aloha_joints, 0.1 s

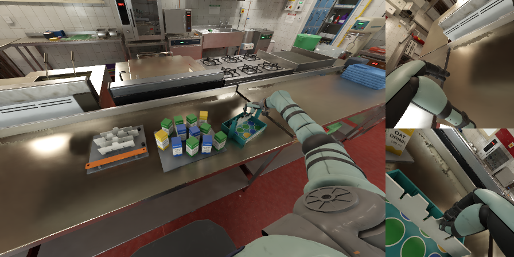R joints 33 64 -11 52 110 -66 -26, 546 -569 84, 12 5 -99, 96 26 13, 0, tips 13 34 104, 17 44 106, 3 45 105. L joints 130 113 -112 110 -133 95 -148, 420 501 336, 0 0 -100, -77 -64 0, 81, tips 13 10 103, 18 -89 104, 3 -90 105. Torso joints 296. Base. Head -22 41. Camera 108 -33 567, 65 -28 -71, -37 -93 3
[2.271, 1.964, -1.963, 1.928, -2.314, 1.661, -2.579, 1.00, 0.013, 0.010, 0.103, 0.018, -0.089, 0.104, 0.003, -0.090, 0.105, 0.576, 1.119, -0.185, 0.908, 1.923, -1.156, -0.452, 0.00, 0.013, 0.034, 0.104, 0.017, 0.044, 0.106, 0.003, 0.045, 0.105, 0.296, 0.000, 0.000, 0.000, -0.384, 0.716]

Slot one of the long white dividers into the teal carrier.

[2.271, 1.965, -1.963, 1.928, -2.314, 1.661, -2.580, 1.00, 0.013, 0.010, 0.103, 0.018, -0.089, 0.104, 0.003, -0.090, 0.105, 0.602, 1.089, -0.182, 0.834, 1.941, -1.177, -0.495, 0.00, 0.015, 0.046, 0.099, 0.017, 0.036, 0.103, 0.003, 0.042, 0.103, 0.296, 0.000, 0.000, 0.000, -0.381, 0.716]
